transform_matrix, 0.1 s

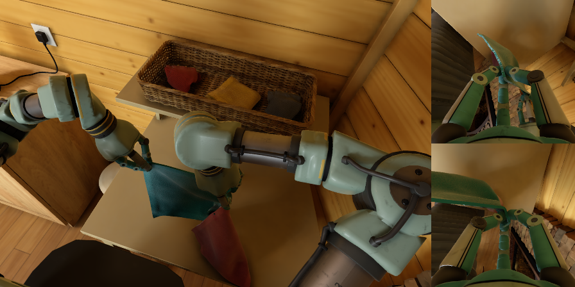R 407 -154 333, 20 -24 -95, -19 -96 20, 3, tips 0 -1 146, 10 10 148, -9 8 147. L 407 56 333, 12 -39 -91, 99 2 12, 0, tips 0 12 147, 5 -2 149, -4 -2 148. Base. Camera 118 -174 874, 60 13 -79, 29 -95 7
right matrix: 0.962 -0.193 0.195 0.407 -0.144 -0.960 -0.240 -0.154 0.234 0.203 -0.951 0.333; gripper: 0.003; thumb: 0.000 -0.001 0.146; index: 0.010 0.010 0.148; middle: -0.009 0.008 0.147
left matrix: 0.025 0.993 0.118 0.407 0.920 0.023 -0.392 0.056 -0.392 0.118 -0.913 0.333; gripper: 0.000; thumb: 0.000 0.012 0.147; index: 0.005 -0.002 0.149; middle: -0.004 -0.002 0.148
base: 0.000 0.000 0.000

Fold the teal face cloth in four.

right matrix: 0.970 -0.171 0.173 0.392 -0.127 -0.963 -0.236 -0.136 0.207 0.206 -0.956 0.333; gripper: 0.050; thumb: 0.000 0.032 0.118; index: -0.029 -0.018 0.105; middle: 0.028 -0.017 0.107
left matrix: 0.022 0.996 0.089 0.394 0.914 0.016 -0.406 0.075 -0.406 0.090 -0.910 0.333; gripper: 0.058; thumb: 0.000 -0.023 0.121; index: -0.038 0.022 0.100; middle: 0.038 0.022 0.100
